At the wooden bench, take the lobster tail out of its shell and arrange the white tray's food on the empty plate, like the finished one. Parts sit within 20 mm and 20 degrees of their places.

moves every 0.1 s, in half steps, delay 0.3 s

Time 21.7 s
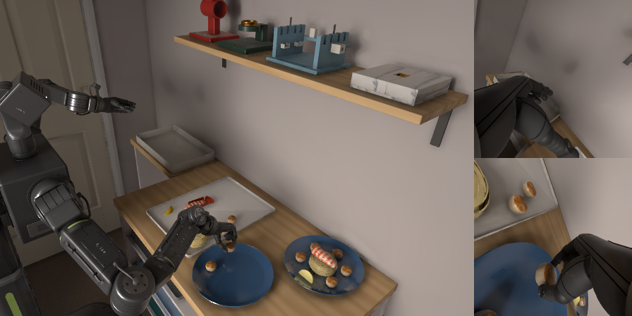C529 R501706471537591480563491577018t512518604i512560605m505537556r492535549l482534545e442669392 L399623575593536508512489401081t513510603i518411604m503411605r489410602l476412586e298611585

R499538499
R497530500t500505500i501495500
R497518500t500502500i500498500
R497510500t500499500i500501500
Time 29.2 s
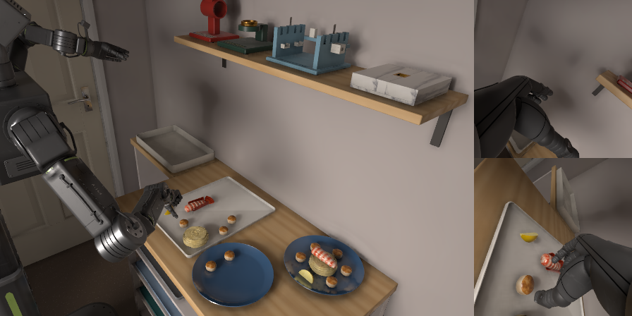C529 R448700510535593515481491598032t512508604i512570605m505536562r492534555l482532549e434642410 L399571575593536508512489401081t513510603i518411604m503411605r489410602l476412586e297558585

R528574513500500500500t500506500i500495500
R525564510
R515546505
Rt500504500i500495500
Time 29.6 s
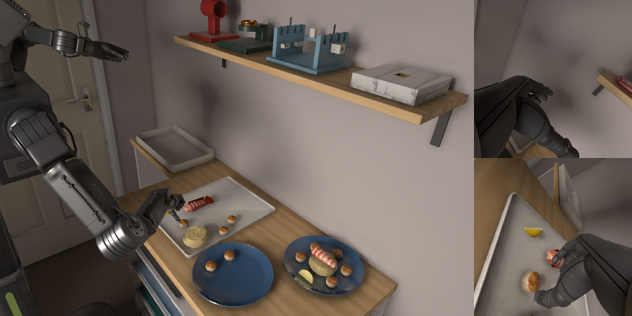C529 R452709512534593515481491598032t512508604i512570605m505536562r492534555l482532549e434644415 L399571575593536508513489401081t513510603i518411604m503411605r489410602l476412586e297558585

Rt500504500i500494500
hold
Rt500504500i500494500
Rt501500500i500498500
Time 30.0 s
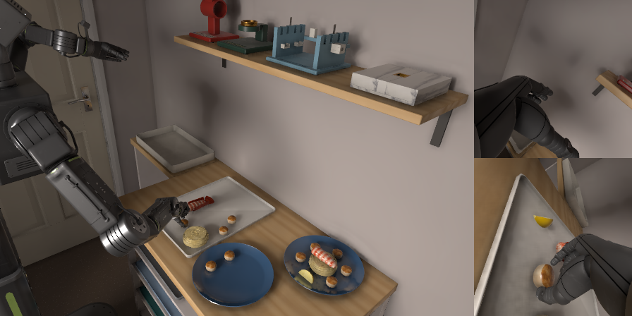C529 R455716513534593515482491598023t513515604i512564605m505536562r492534555l482532549e434646418 L399571575593536508513489401081t513510603i518411604m503411605r489410602l476412586e297558585

Rt500505499i501494499m500500499
Ri501493499m500500497r500500498l501501498
Rt500507499i501492499
Rm500500497r500500497
Ri501494499m500500497l500500498
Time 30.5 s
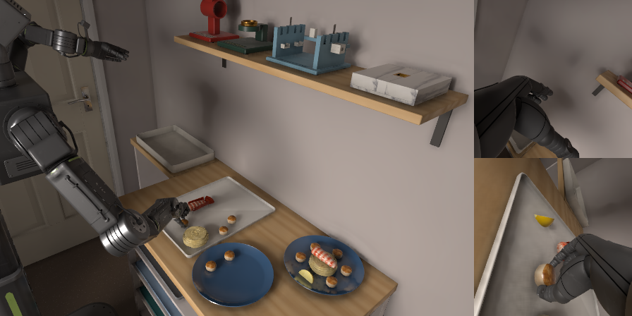C529 R455716513534593515482491598019t513517604i512560606m505536561r492534555l482532549e434646418 L399571575593536508512489401081t513510603i518411604m503411605r489410602l476412586e297558585

Rr500500498
Rm500500498r500500498l500500498
R500500497
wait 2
Rt501506499r500501499l500501500
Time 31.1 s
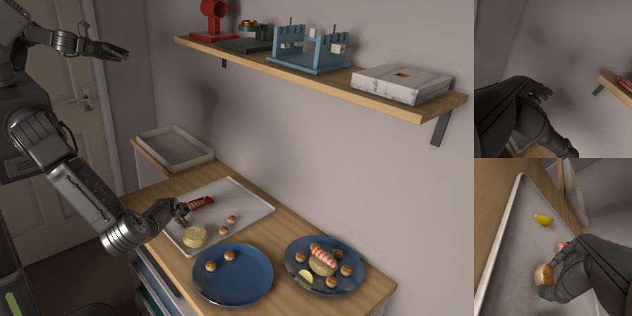C529 R455716513534593515482491598018t512517604i513560606m505537556r492534550l482533545e434646418 L399571575593536508512489401081t513510603i518411604m503411605r489410602l476412586e297558585

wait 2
R502476496
R503452492500502500500
R517428474500514500500
R528420450500526500500
R546424426500538500500
R557436408500544500500
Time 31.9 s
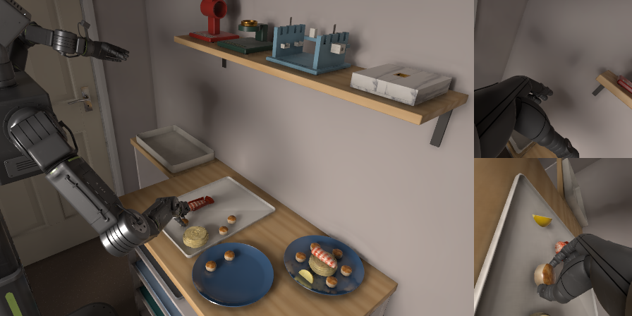C529 R455712512534593514482491598018t513518604i513560606m505537556r492535550l482534545e435644415 L399571575593536508512489401081t513510603i518411604m503411605r489410602l476412586e297558585

R566450394500546500500
R571460387500546500500
R574470385499546499500
R574478382499546499500
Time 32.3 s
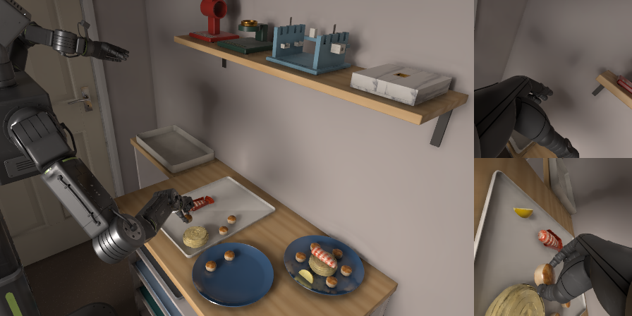C529 R462701501536593507502491600018t513518604i513560606m505537556r492535550l482534545e433640403 L399571575593536508512489401081t513510603i518411604m503411605r489410602l476412586e297558585

R575484381499546499500
R575488381499544499500
R575494381499544499500
R575500381499544499500
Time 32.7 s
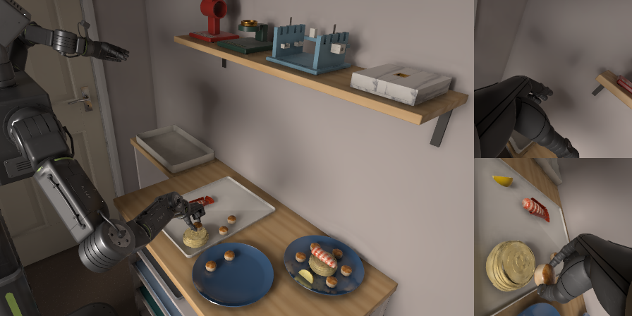C529 R474696483537593498526492596018t513518604i513560606m505537556r492535550l482534545e430633392 L399571575593536508512489401081t513510603i518411604m503411605r489410602l476412586e297558585

R575504381499546499500
R575508381499546499500
R572516383499548499500
R572522386499548499500e489504494
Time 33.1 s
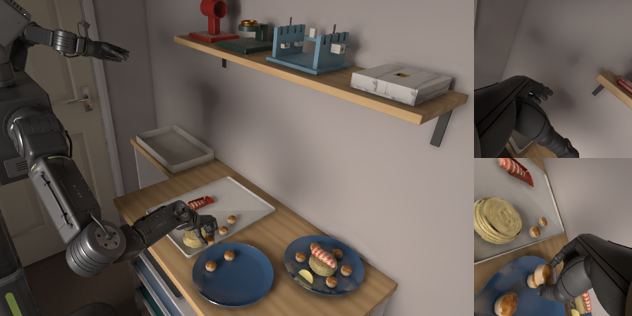C529 R486696464535593489548492587018t513518604i513560606m505537556r492535550l482534545e428628386 L399571575593536508512489401081t513510603i518411604m503411605r489410602l476412586e297558585

R566530394499550499500e487518504
R560536405499550499500
R545542427500544500500
R531544448499538499500
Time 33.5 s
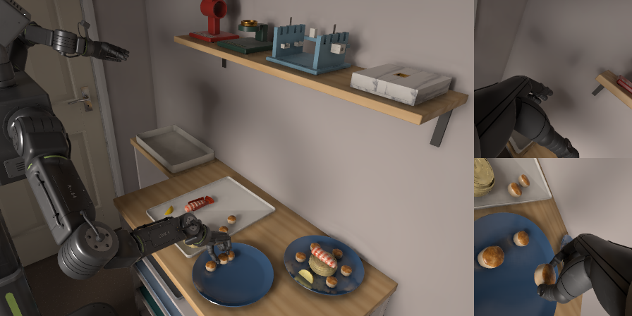C529 R498698445532593481569492572018t513518604i513560606m505537556r492535550l482534545e427628384 L399571575593536508512489401081t513510603i518411604m503411605r489410602l476412586e297559585

R516534472
R505520488499514499500
hold
hold
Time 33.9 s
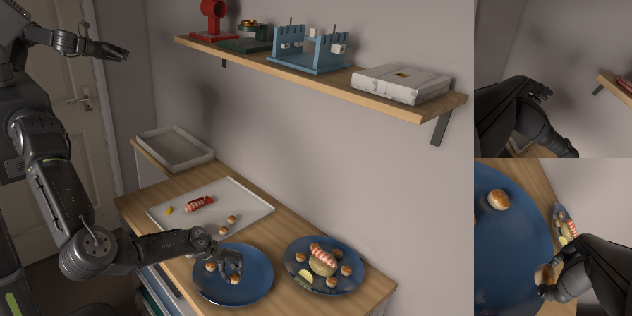C529 R506705434526593474584492554018t513518604i513560606m505537556r492535550l482534545e424634387 L400571575593536508512489401081t513510603i518411604m503411605r489410602l476412586e298558585

hold
hold
hold
hold
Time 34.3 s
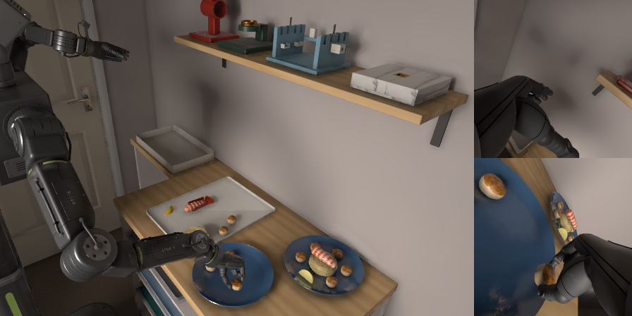C529 R506706433525593472586492551018t513518604i513560606m505537556r492535550l482534545e424635388 L399571575593536508512489401081t513510603i518411604m503411605r489410602l476412586e298558585

R497498503
hold
hold
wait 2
R497514500
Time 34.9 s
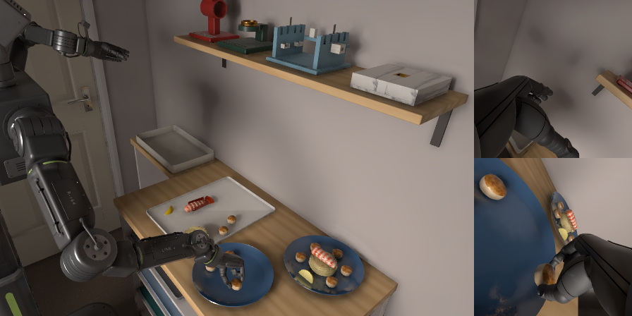C529 R506706433525593472586492551018t513518604i513560606m505537556r492535550l482534545e424635388 L399571575593536508512489401081t513510603i518411604m503411605r489410602l476412586e298558585

R496528498
R496540498501500499500
R499542499
R497538500
R497530500t501504500i500495499
